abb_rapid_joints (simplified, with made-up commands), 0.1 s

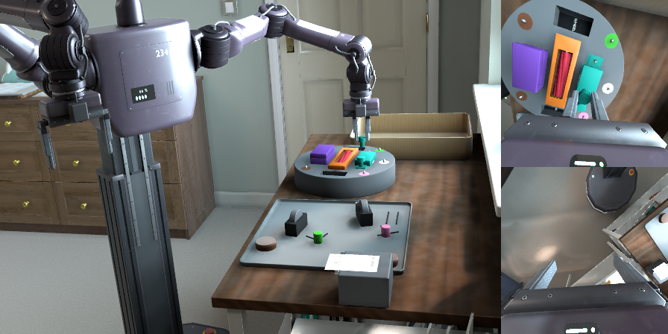R joints -10 134 22 118 -73 41 138, 398 -314 400, 0 0 -100, 0 100 0, 110. L joints 72 112 -95 83 -69 10 16, 197 677 155, 1 0 -100, 73 69 0, 23. Torso joints 756. Base. Camera 1628 -737 778, -78 53 -33, 58 81 -9
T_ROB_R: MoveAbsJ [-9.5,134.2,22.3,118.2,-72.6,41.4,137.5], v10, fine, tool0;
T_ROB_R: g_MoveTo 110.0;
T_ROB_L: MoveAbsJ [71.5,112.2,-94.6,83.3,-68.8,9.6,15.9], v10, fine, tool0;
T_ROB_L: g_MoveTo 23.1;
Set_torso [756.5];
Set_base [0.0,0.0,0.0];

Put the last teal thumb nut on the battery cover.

T_ROB_R: MoveAbsJ [-9.6,134.2,22.2,118.1,-72.6,41.3,137.5], v10, fine, tool0;
T_ROB_L: MoveAbsJ [71.2,109.0,-97.3,72.6,-67.4,13.1,17.2], v500, fine, tool0;
T_ROB_L: g_MoveTo 0.0;
